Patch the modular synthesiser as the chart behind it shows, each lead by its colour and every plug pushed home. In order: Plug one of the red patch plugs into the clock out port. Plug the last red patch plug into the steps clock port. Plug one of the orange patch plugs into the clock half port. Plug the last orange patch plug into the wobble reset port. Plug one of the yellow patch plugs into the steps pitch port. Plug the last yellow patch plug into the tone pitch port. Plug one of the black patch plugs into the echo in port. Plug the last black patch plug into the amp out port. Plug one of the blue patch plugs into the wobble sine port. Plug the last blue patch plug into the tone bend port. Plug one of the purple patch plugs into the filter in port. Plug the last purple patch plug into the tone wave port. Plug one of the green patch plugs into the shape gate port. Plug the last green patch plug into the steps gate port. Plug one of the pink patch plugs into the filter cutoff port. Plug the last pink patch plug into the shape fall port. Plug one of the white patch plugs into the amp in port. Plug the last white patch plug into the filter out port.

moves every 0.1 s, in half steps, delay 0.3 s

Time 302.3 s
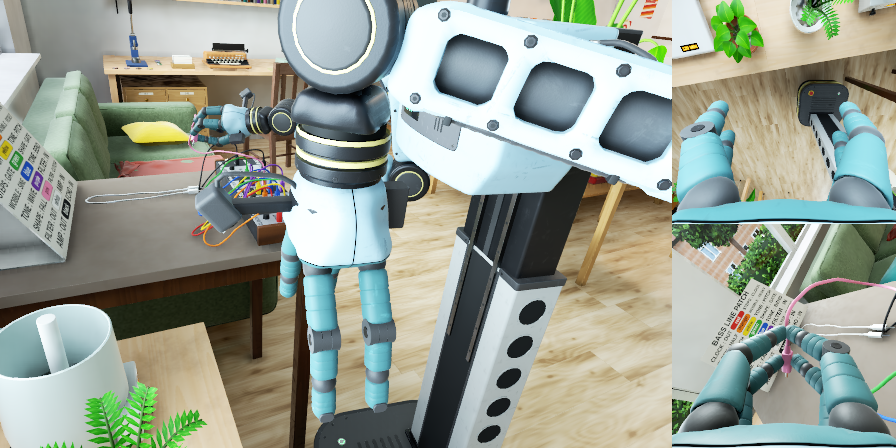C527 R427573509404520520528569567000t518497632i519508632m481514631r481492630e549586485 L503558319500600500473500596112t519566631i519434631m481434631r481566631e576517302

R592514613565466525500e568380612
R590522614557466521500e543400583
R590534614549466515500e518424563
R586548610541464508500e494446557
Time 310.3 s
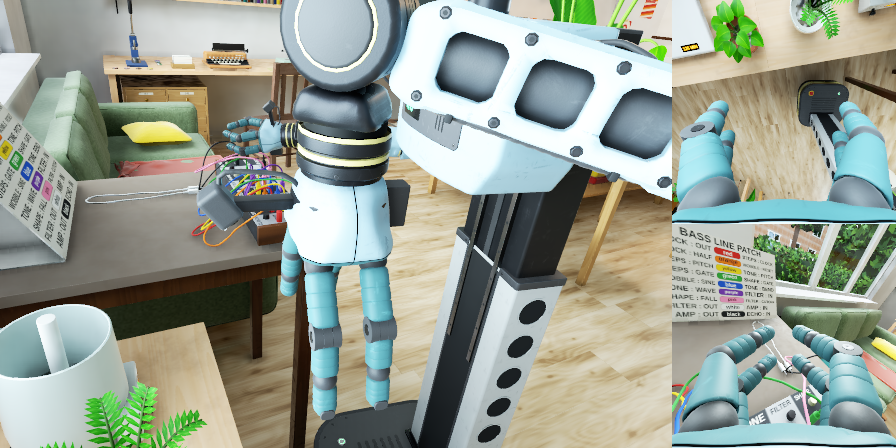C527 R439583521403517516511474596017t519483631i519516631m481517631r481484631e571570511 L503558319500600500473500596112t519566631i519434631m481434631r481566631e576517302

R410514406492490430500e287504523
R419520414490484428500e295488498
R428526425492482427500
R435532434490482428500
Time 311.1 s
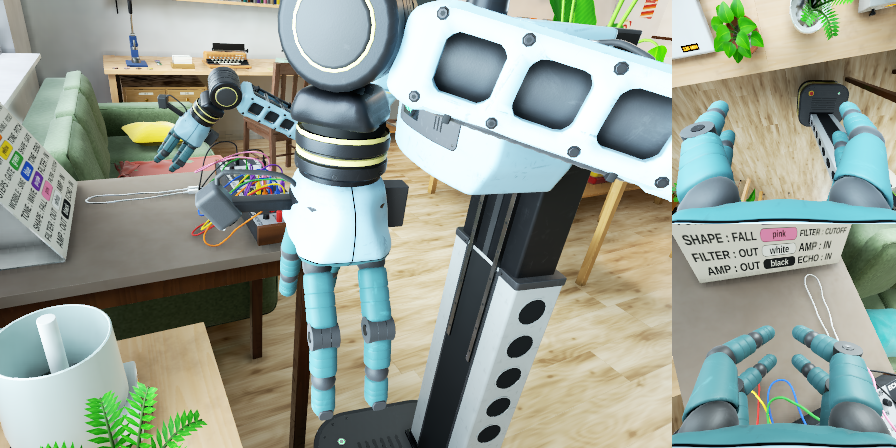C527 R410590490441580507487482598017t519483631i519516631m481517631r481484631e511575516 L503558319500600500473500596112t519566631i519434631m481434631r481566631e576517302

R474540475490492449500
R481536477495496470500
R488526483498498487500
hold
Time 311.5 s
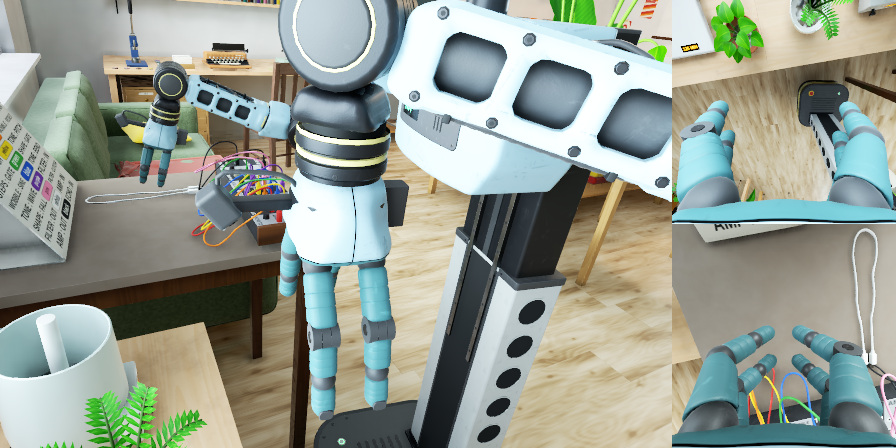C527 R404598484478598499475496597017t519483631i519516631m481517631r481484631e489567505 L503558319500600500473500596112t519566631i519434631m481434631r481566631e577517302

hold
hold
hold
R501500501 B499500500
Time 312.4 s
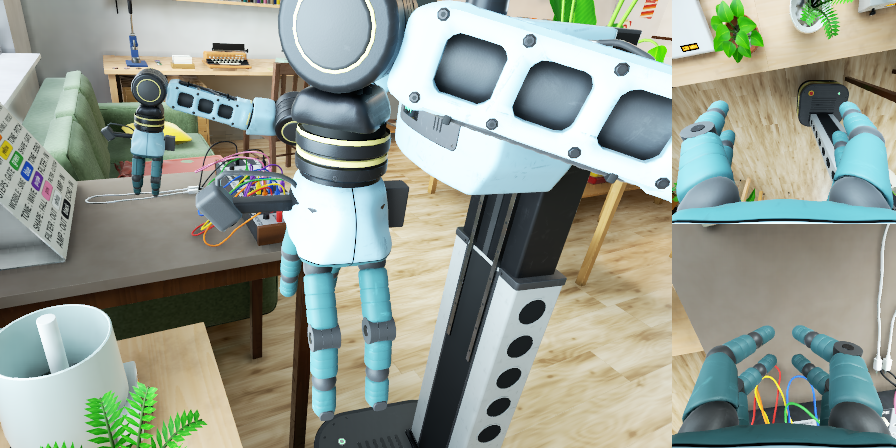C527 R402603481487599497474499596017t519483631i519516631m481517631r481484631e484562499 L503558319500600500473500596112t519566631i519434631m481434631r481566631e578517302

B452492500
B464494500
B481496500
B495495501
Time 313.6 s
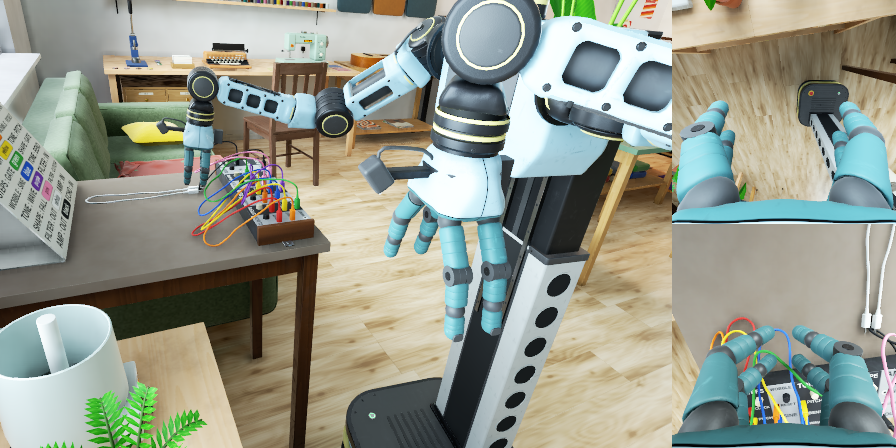C527 R422602502487599497470499595017t519483631i519516631m481517631r481484631e503562523 L530558343500600500469500595112t519566631i519434631m481434631r481566631e603517329

B501435523
B500438522
B500445520
B500453517
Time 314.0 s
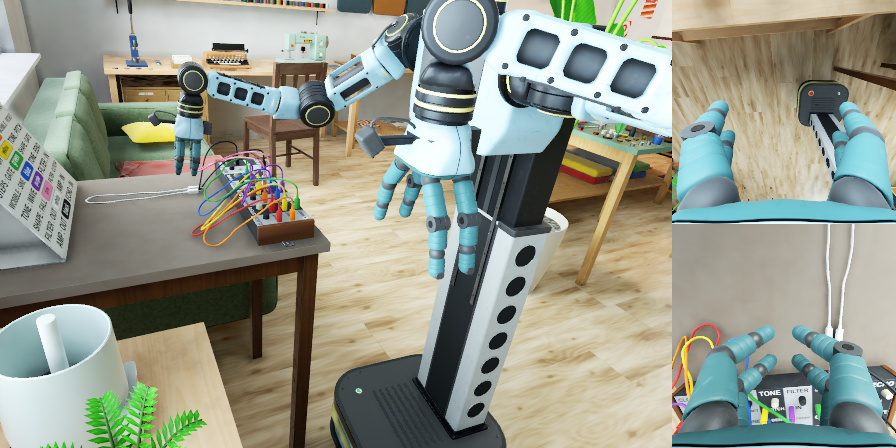C527 R411602516487599496464499593017t519483631i519516631m481517631r481484631e490562542 L529558365500600500463500593112t519566631i519434631m481434631r481566631e603517355

B500463513
R503498494500500500500 B500474509
B500487504
hold
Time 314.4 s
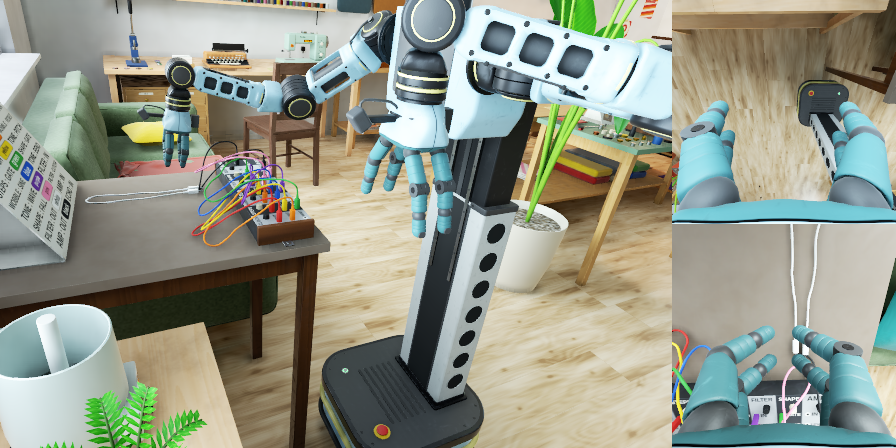C527 R401603529487599495459500591017t519483631i519516631m481517631r481484631e478562558 L527557385500600499458501591112t519566631i519434631m481434631r481566631e602517378

hold
hold
hold
hold
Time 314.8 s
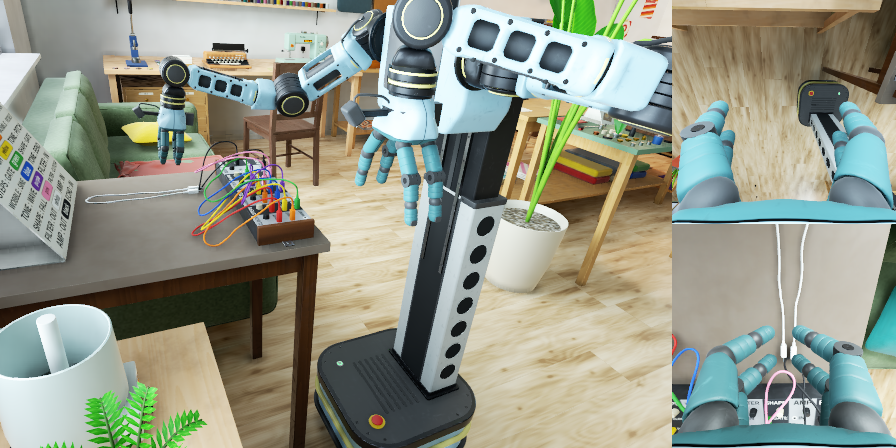C527 R397603532488599494457500590017t519483631i519516631m481517631r481484631e474562563 L525557390500600499456500590112t519566631i519434631m481434631r481566631e601517385

hold
hold
hold
R503534503t500501500i500498500m500498500r500503500
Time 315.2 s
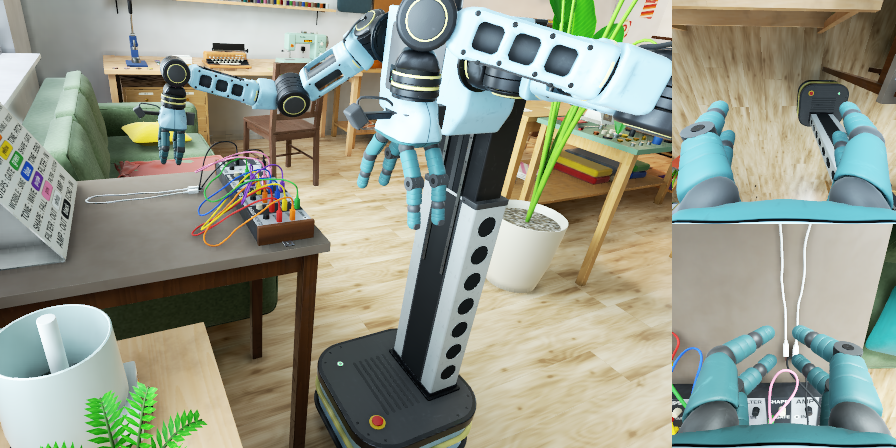C527 R398602531488599494457500590017t519483631i519516631m481517631r481484631e475562563 L526558389500600500456500590112t519566631i519434631m481434631r481566631e601517385

R502570504501500499500t500504500i500496500m500496500r500504500
R502600504
R500602503t500501500i500497499m500497499r500504499
R499586501500500500500t500507497i500487495m500487495r500514494
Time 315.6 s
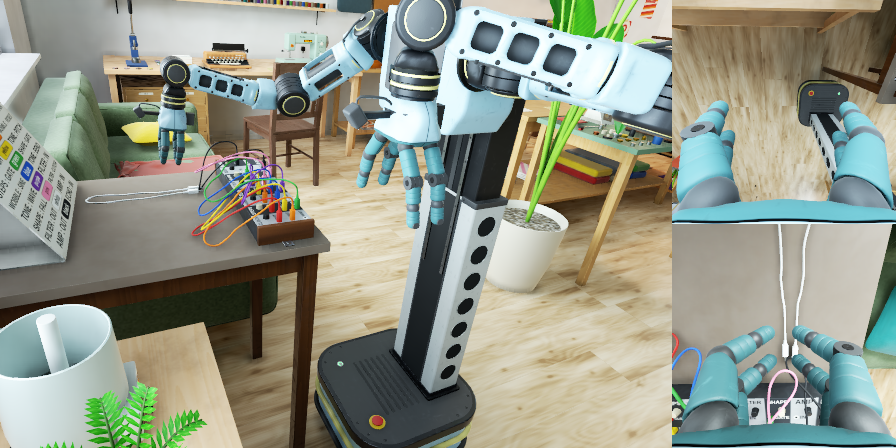C527 R398603531488599494457500590017t519483631i519516631m481516631r481484631e475562563 L526558389500600500456500590112t519566631i519434631m481434631r481566631e601517385

R497566500t500503499i500494498m500494498r500507498
R499550499t500509497i500487495m500487495r500513494
R500542500t500500502i500502503m500501502r500499502
R501530501t500500502i500502503m500500502r500500502
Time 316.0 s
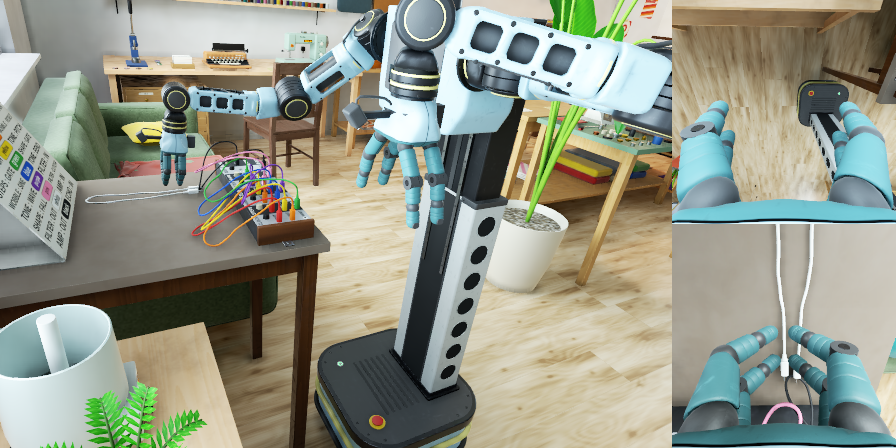C527 R397620532489599495457500590007t519487630i519510630m481511630r481491630e476564560 L526558389500600500456500590112t519566631i519434631m481434631r481566631e601517385

Rt500501502i500501503
Rt500504501i500497501m500499502r500501502
R500516503t500505500i500496500r500502501
Rt500506500i500495500m500498501r500502501
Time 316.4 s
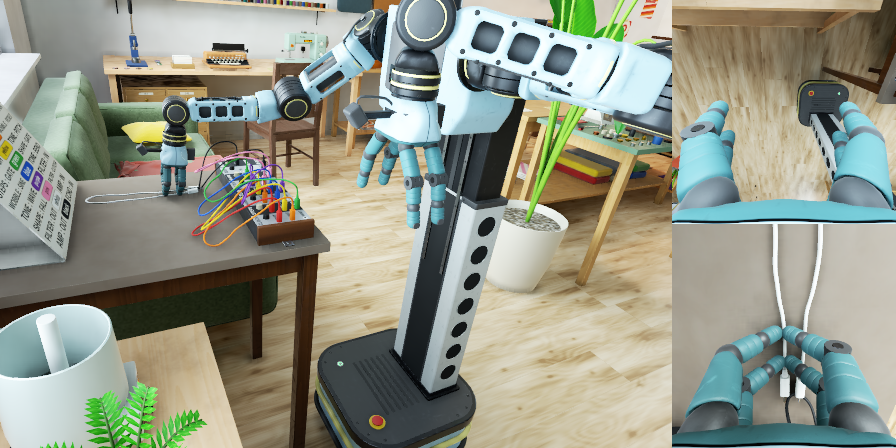C527 R397627532489599495457500590000t519491631i519507630m481507629r481494629e475563558 L526558389500600500456500590112t519566631i519434631m481434631r481566631e601517385

Rt500507499i500494499m500497501r500503501
Rm500496501
R502516504r500504500
R502508504i500493498m500495500r500501500
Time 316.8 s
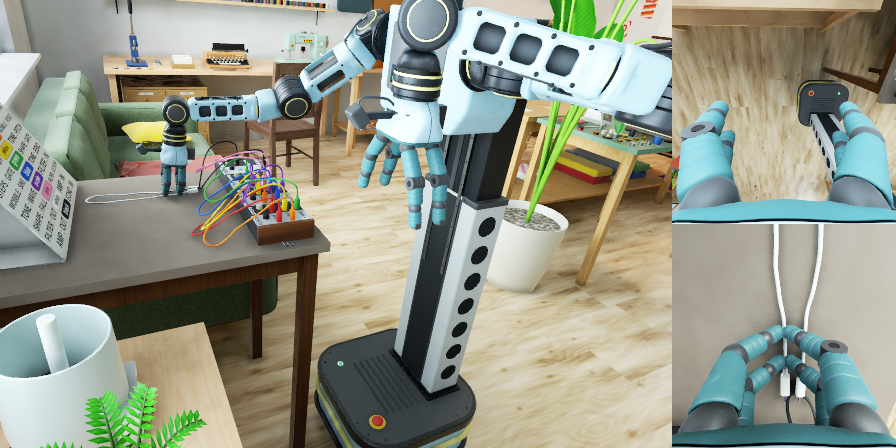C527 R397626532489599495457499590000t519493632i519506632m481507630r481495630e475563557 L526558389500600500456500590112t519566631i519434631m481434631r481566631e601517385

R503498503m500494500r500500499
R503490503i500493497m500497499r500503499
R501486501t500511495i500483492m500488494r500514494
Rt500519490i500473484m500477486r500525486
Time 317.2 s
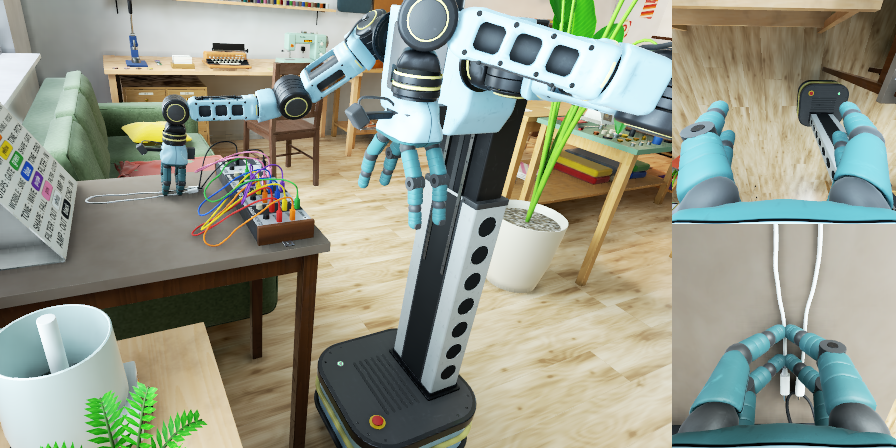C527 R397626532489599496457499590000t519495633i519507633m481506632r481495632e475563558 L526558389500600500456500590112t519566631i519434631m481434631r481566631e601517385

Rt500525485i500465475m500469478r500532478
Rt500524485r500532478
hold
R501498501
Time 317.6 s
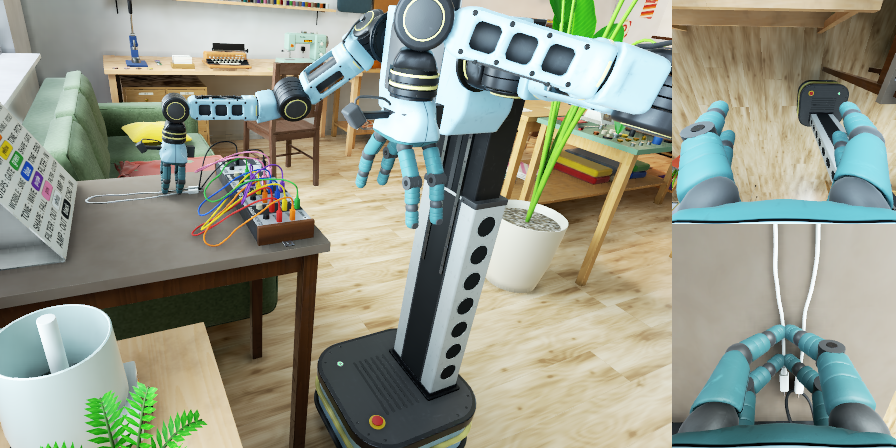C527 R397625532489599495457500590000t519496632i519506633m481505632r481494632e476564559 L526558389500600500456500590112t519566631i519434631m481434631r481566631e601517385

Rt500499499i500499498m500501500r500500499
Rt500498499r500499500
Rt500498499i500500498m500501499
R500498494500504500500t500502498i500495497m500496498r500504498
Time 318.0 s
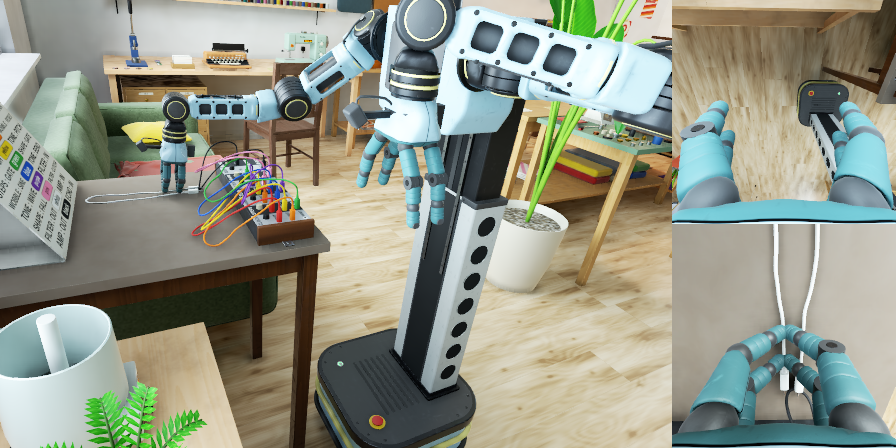C527 R397624532489599495457500590000t519497632i519506633m481505631r481495631e476564559 L526558389500600500456500590112t519566631i519434631m481434631r481566631e601517385

R498498482500508500500t500504498i500493497m500494497r500506497
R496498469499512499500r500506497
R496500463499514499500
R494498459500516500500
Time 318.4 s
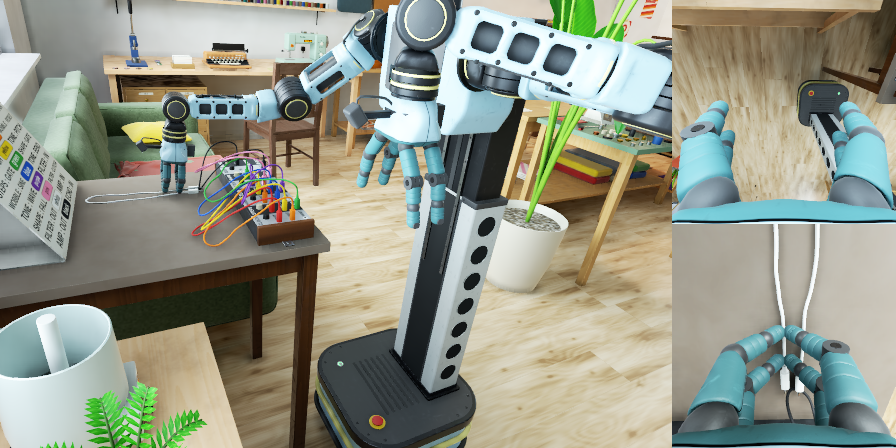C527 R397624531489599495458500591000t519494631i519507631m481507631r481494631e476564559 L526558389500600500456500590112t519566631i519434631m481434631r481566631e601517385

R494498462500516500500
R496500469500512500500t500503499
R499506483i500495498
R501510496t500501499i500497498m500497498r500503498
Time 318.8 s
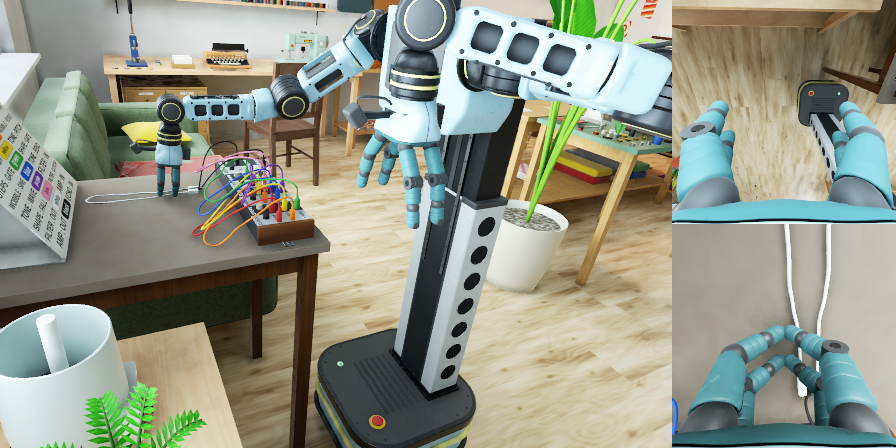C527 R396624525489599496466500594000t519494631i519507631m481507631r481494631e474562554 L526558389500600500456500590112t519566631i519434631m481434631r481566631e601517385

R501508501t500495499i500504499m500504499r500496499
Rt500489500i500511500m500510500r500489500
Rt500488500i500512500m500511500r500488500
Rt500492501r500491501
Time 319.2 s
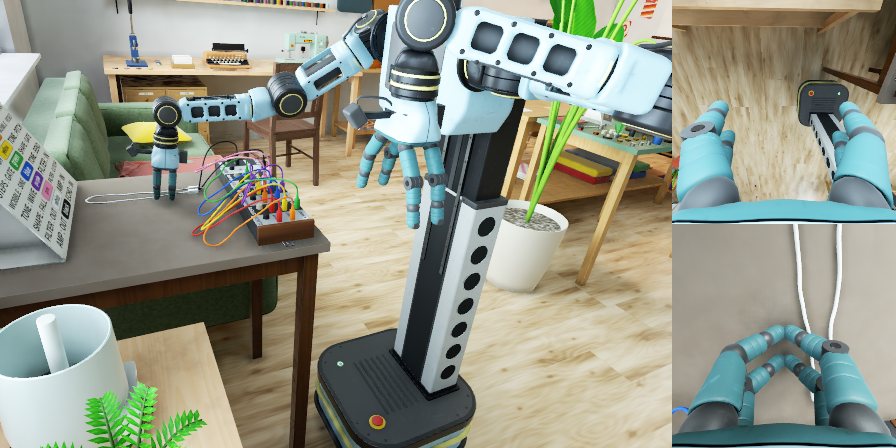C527 R395625522489599496470500595000t519494631i519507631m481507631r481494631e473559550 L526558389500600500456500590112t519566631i519434631m481434631r481566631e601517385

R501496501t500497500i500504500
R501492501i500501500m500501500r500499500
R501486501t500501500i500499500
R504474507
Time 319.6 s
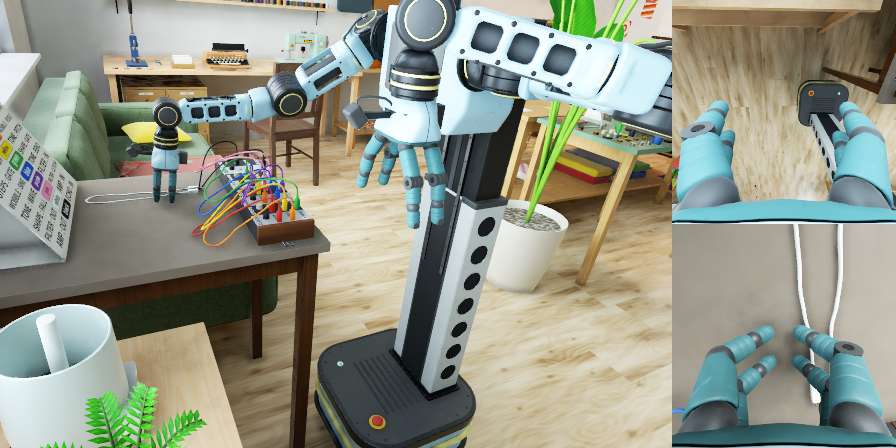C527 R395626522489599496470500595020t519482631i519518631m481517631r481483631e473559550 L526558389500600500456500590112t519566631i519434631m481434631r481566631e601517385

R506458514r500501500
R513450534500496497500
R518448557503490491500t500501500i500499500m500499500
R526458581505486486500
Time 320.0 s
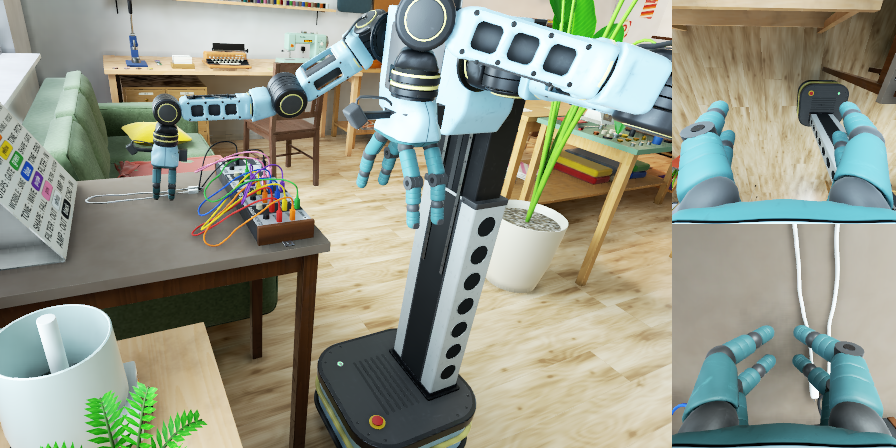C527 R395623522489599496470500595019t519482631i519518631m481518631r481482631e473560550 L526558389500600500456500590112t519566631i519434631m481434631r481566631e601517385

R530470597506482484500
R526482584505484486500
R518492555
hold
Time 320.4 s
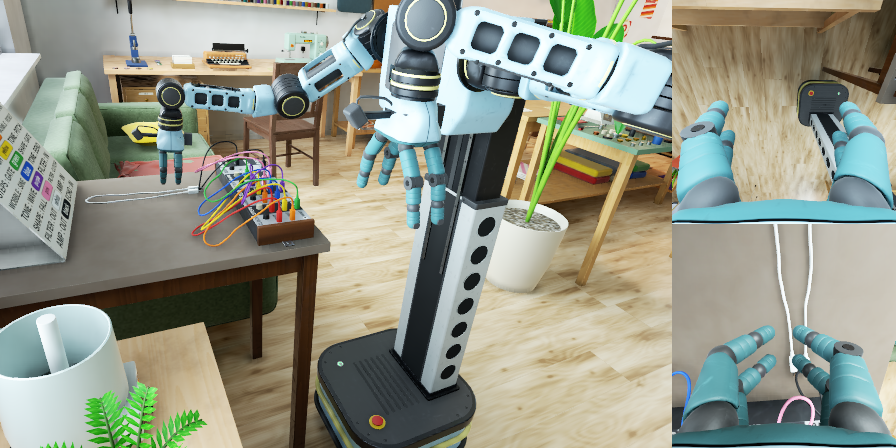C527 R398615531493600497465500594017t519483631i519517631m481517631r481483631e474562557 L526558389500600500456500590112t519566631i519434631m481434631r481566631e601517385

hold
hold
hold
R502512489497500506500t500502500i500498500m500498500r500502500
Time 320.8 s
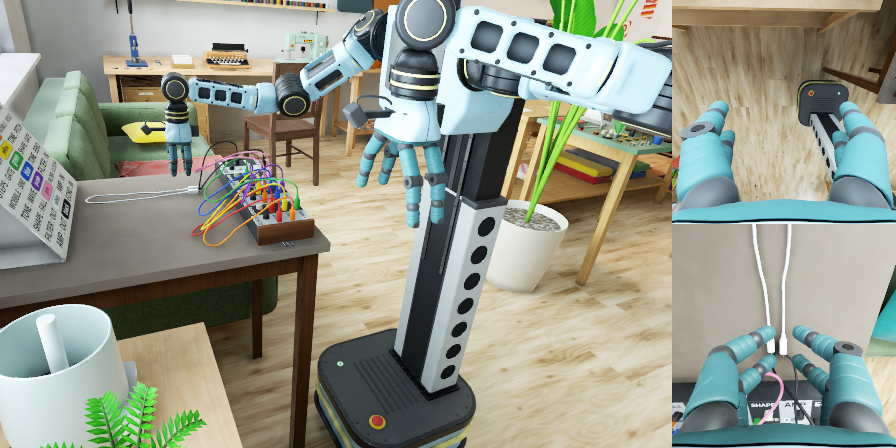C527 R401614540498600499459501591017t519483631i519517631m481517631r481483631e475562563 L526558390500600500456500590112t519566631i519434631m481434631r481566631e601517385

R503526476496498510500t500505498i500492497m500492497r500508497
R504538466494496516500t500504500i500496500m500496500r500504500
R504542466494496516500t500506498i500490497m500491497r500509497
R501544476t500500501i500501501m500501501r500500501
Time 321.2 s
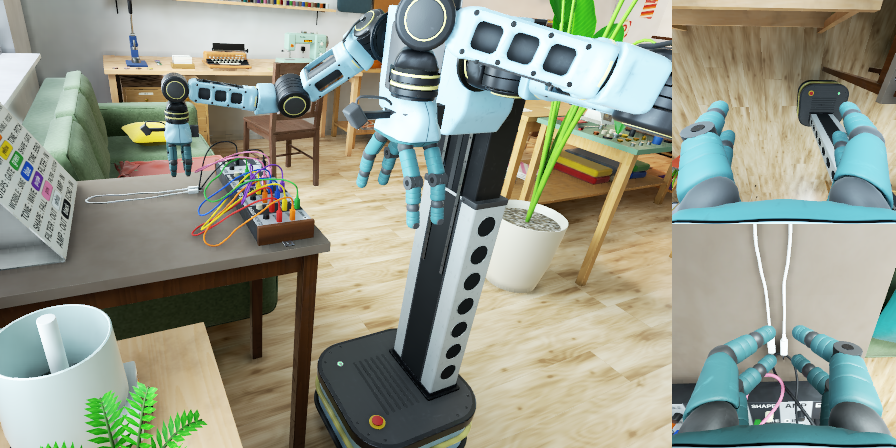C527 R401615539497600498459500591015t519485631i519516631m481516631r481484631e475562563 L526558389500600500456500590112t519566631i519434631m481434631r481566631e601517385

R498544487497498506500t500505498i500491497m500491497r500509497
R498542496t500497501i500503501m500504501r500497501
R500536500t500504499i500494498m500494498r500506498
R501524501t500501501i500500502m500500502r500500502
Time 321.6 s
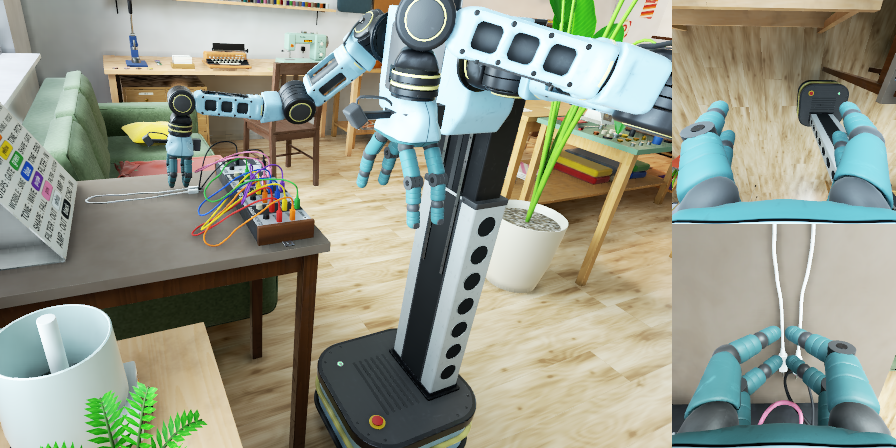C527 R401622534490599495457500591004t519489630i519509629m481510629r481490629e479567562 L526558389500600500456500590112t519566631i519434631m481434631r481566631e601517385

Rt500502501m500502502r500496502
R503510503t500502501i500500502m500505502
Rt500503501i500497501
Rt500504501i500496501
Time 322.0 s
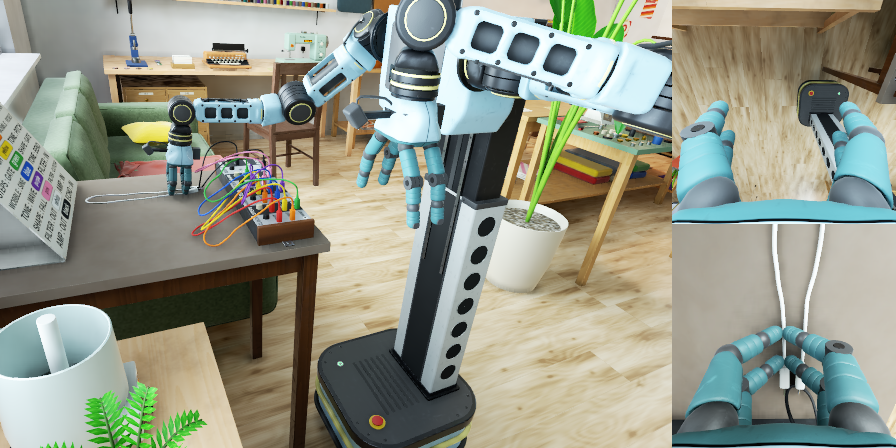C527 R400627533489599495457500590000t519491630i519507630m481508629r481493629e479567561 L526558389500600500456500590112t519566631i519434631m481434631r481566631e601517385

R502508504t500505500i500495500m500505502
R502502504t500507499i500494499
R502494504t500507497i500490496m500497500r500503500e500500511
R503488503t500508496i500488494m500495499r500505499e500500511
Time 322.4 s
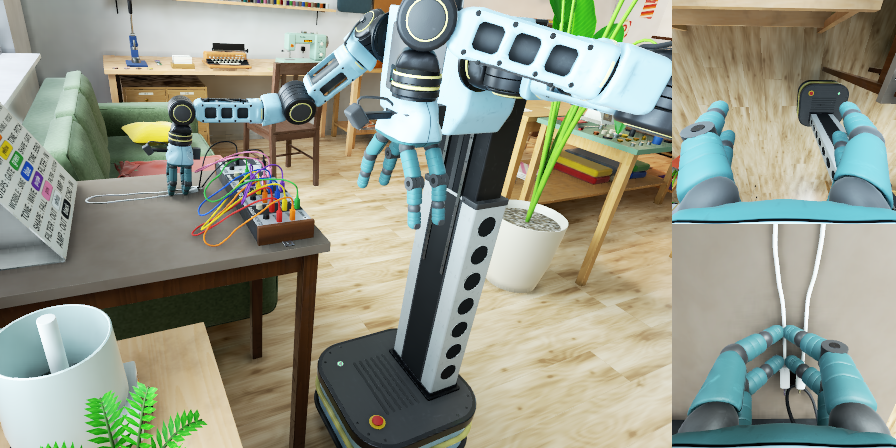C527 R400627533489599495457500590000t519493632i519506632m481508629r481492629e478566560 L526558389500600500456500590112t519566631i519434631m481434631r481566631e601517385

R503486503i500487494m500494498r500506498
hold
Rt500505497i500493496m500500501r500500501
Rt500504498m500501501r500499501
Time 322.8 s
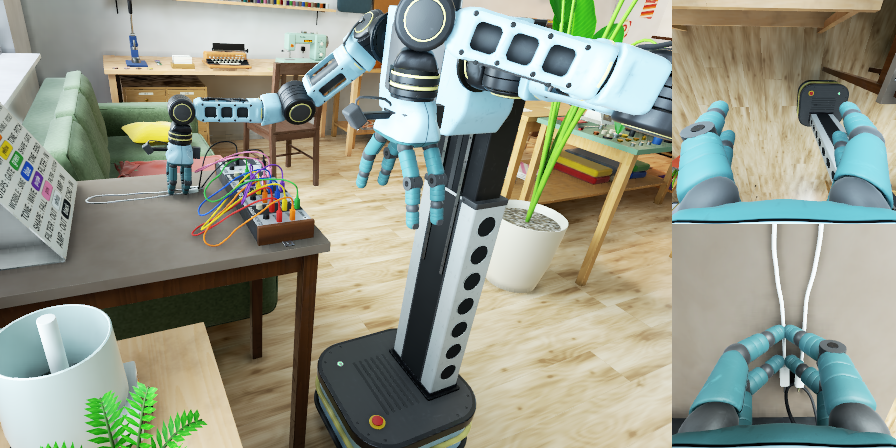C527 R400626533490599495457500590000t519495632i519506632m481507629r481494629e478567562 L526558389500600500456500590112t519566631i519434631m481434631r481566631e601517385

Rt500504498i500494496m500501500r500499500
Ri500494497
Rt500503498
R500498494500504500500
R495498482499508501500i500494497m500499500r500501500
R493498469499512501500
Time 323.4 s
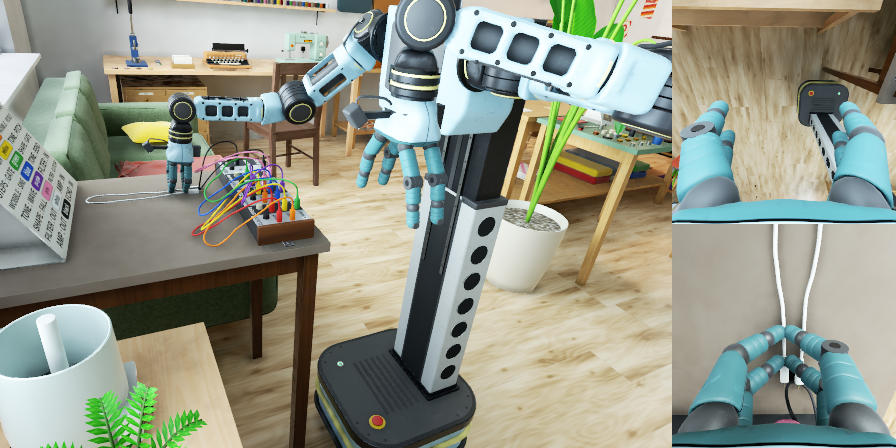C527 R400625533489599495457500590000t519494631i519507632m481508630r481493630e478567562 L526558389500600500456500590112t519566631i519434631m481434631r481566631e601517385

R492498462499514501500
R491498459500516500500i500495498m500498500r500502500
R491498459500516500500t500511494i500483491m500488494r500512494
R495500468500514500500t500516492i500476486m500481490r500518490
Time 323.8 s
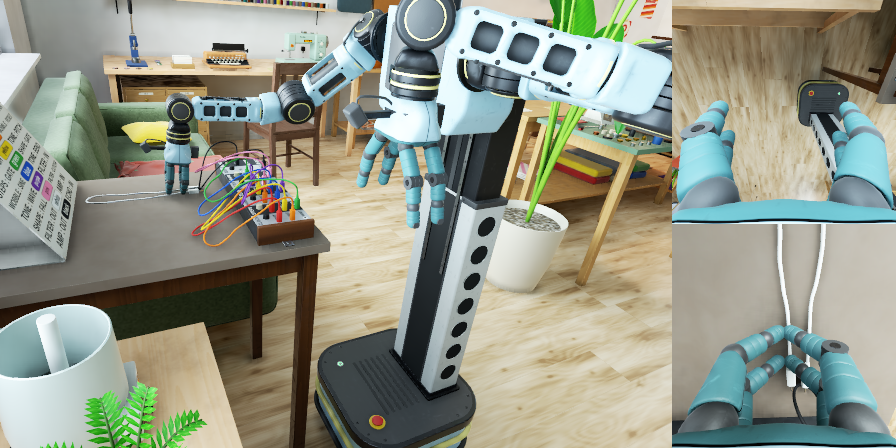C527 R399625530489599495461500592000t519494631i519506631m481508630r481493630e478566560 L526558389500600500456500590112t519566631i519434631m481434631r481566631e601517385

R498504482t500516491i500475485m500481489r500518489
R500506494t500514493i500478487m500485491r500515491
Rt500502498i500492495m500495497r500505497
R501504501t500490500i500507499m500507501r500492501
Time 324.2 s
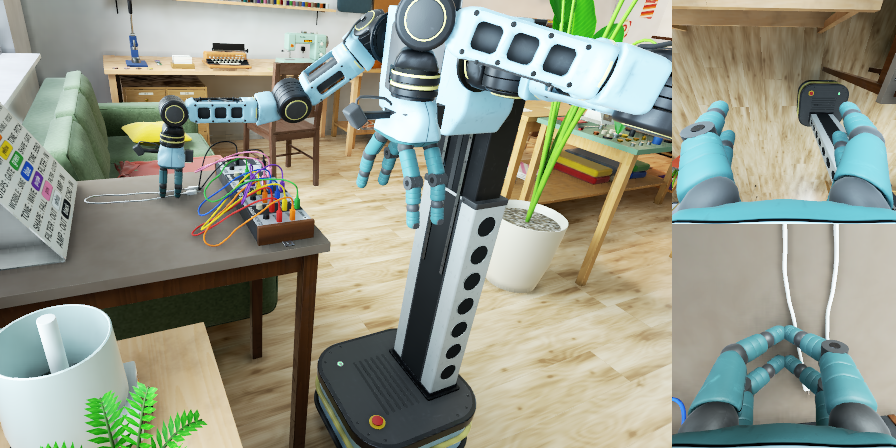C527 R398625524489599496469500595000t519495630i519506631m481506629r481495629e476564554 L526558389500600500456500590112t519566631i519434631m481434631r481566631e601517385

Rt500486501i500514500m500512502r500487502
Ri500513501r500489502
R501498501i500508501
Rt500499500m500503501
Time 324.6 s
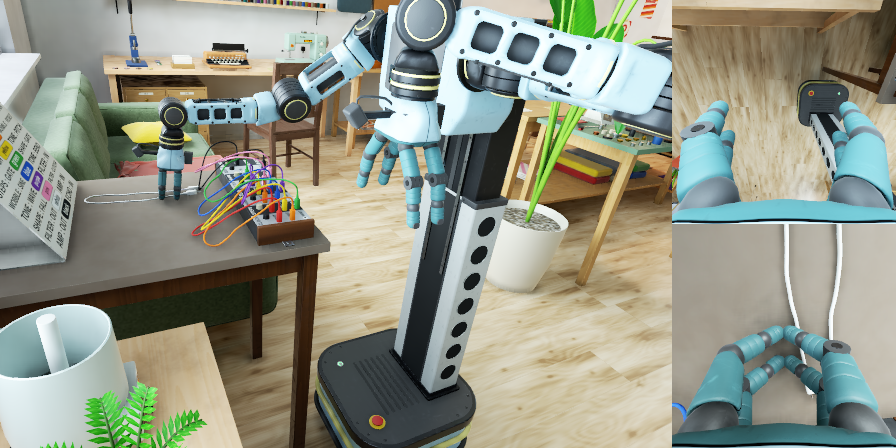C527 R398626523488599496470500595001t519490630i519508630m481509629r481492629e475563553 L526558389500600500456500590112t519566631i519434631m481434631r481566631e601517385

hold
Rt500501500
Ri500499500m500499500
R501494501t500501500r500501500
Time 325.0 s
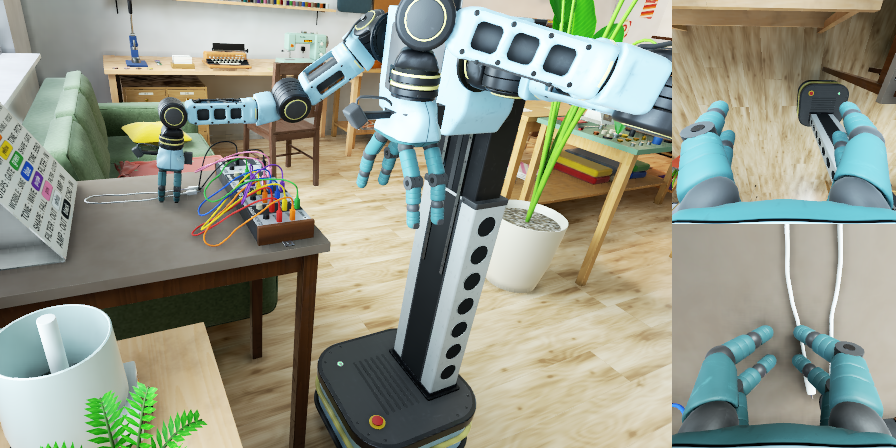C527 R398626523488599496470500595020t519481631i519518631m481517631r481483631e475563553 L526558389500600500456500590112t519566631i519434631m481434631r481566631e601517385

R503488503
R503476506t500501500
R505460513
R507448528500496497500
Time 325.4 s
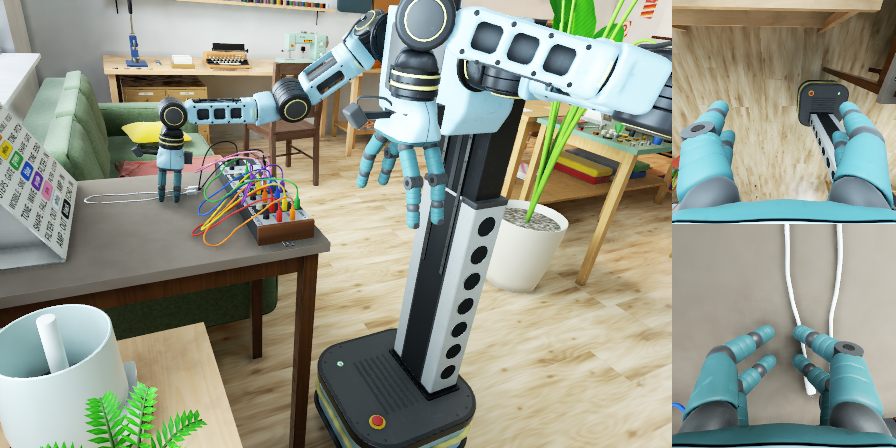C527 R398626523488599496470500595018t519482631i519517631m481517631r481483631e475563553 L526558389500600500456500590112t519566631i519434631m481434631r481566631e601517385

R510446551503490491500
R514456573504486487500
R517470590506482484500
R517484581505484486500
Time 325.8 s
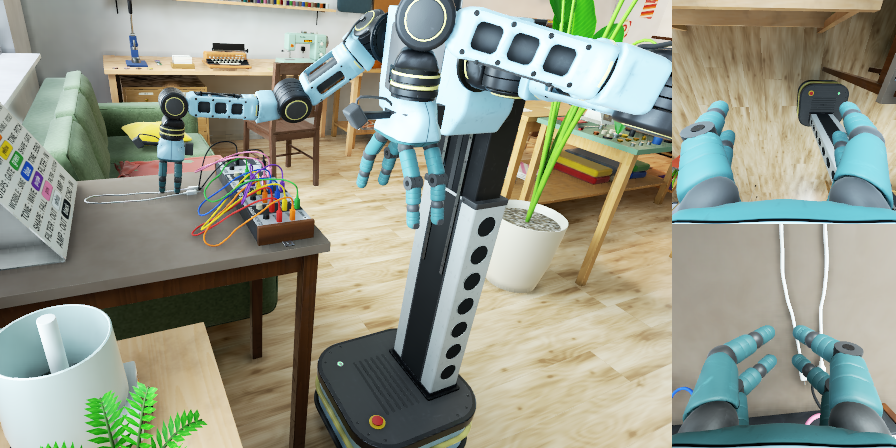C527 R398619526489599496469500595017t519483631i519517631m481517631r481484631e476564555 L526558389500600500456500590112t519566631i519434631m481434631r481566631e601517385

R512492552
hold
hold
hold
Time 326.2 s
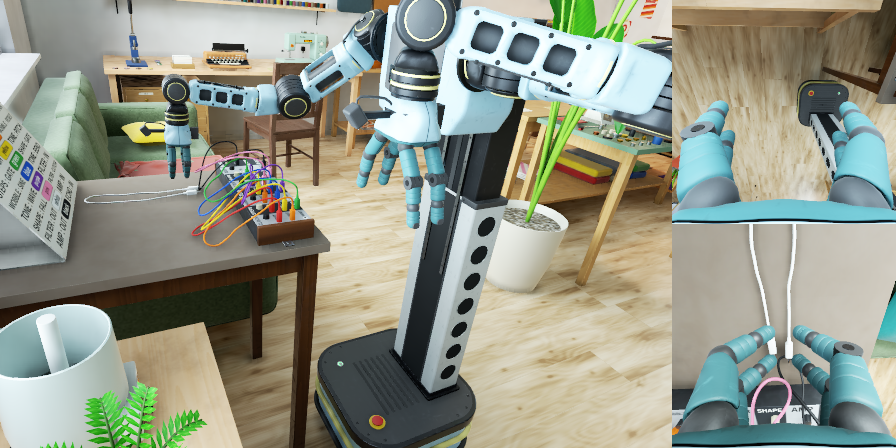C527 R401614539497600498460500592017t519483631i519517631m481517631r481484631e475563563 L526558389500600500456500590112t519566631i519434631m481434631r481566631e601517385

hold
R506514505i500499500
R512528508
R515538511
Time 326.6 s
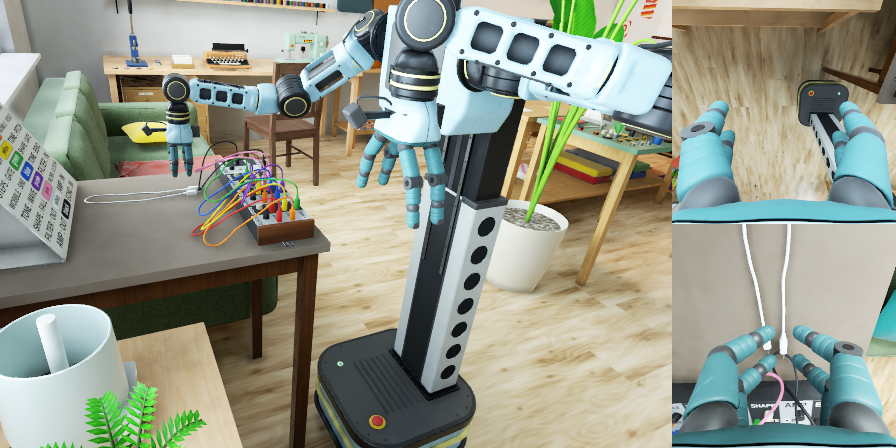C527 R401614540498600499459500591017t519483631i519517631m481517631r481484631e475563564 L526558389500600500456500590112t519566631i519434631m481434631r481566631e601517385

R513540509
R509542508
R504546504
R501544501
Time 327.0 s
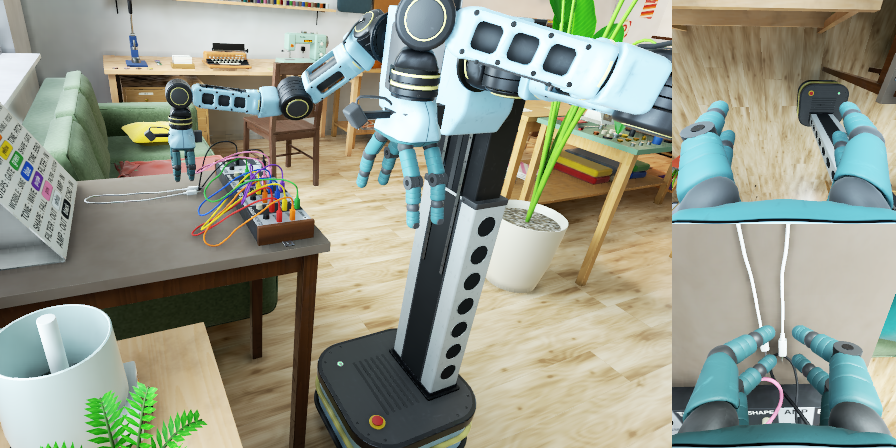C527 R403619541498600499459500591016t519483631i519516631m481517631r481484631e477564565 L526558389500600500456500590112t519566631i519434631m481434631r481566631e601517385

R501542501t500505500i500495500m500495500r500504500
R501530501
Rt500505500m500495500r500504500
R503520500t500505500i500495500r500505500
